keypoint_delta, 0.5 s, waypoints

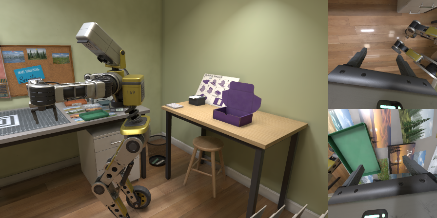R -630 455 1733, 0 100 -3, -62 2 79, 110. L -640 389 1079, 1 98 17, 92 -7 38, 84. Base. Camera 531, 0 29 96, 100 -1 0

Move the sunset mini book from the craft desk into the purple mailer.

R473528570495502501508497511 L500500500 B500500500
